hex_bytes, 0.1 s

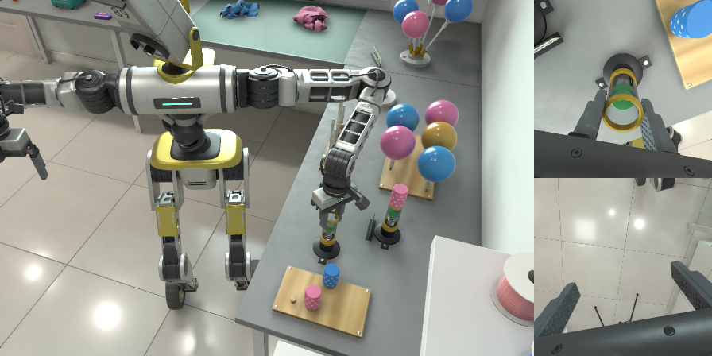R -598 711 744, 0 100 0, 100 0 3, 110. L 168 901 760, 0 100 0, -86 0 -51, 39. Base. Camera 1030, 0 70 72, 100 1 0

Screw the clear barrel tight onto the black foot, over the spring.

800800800800800800000800800800800800A9DB2B800800800
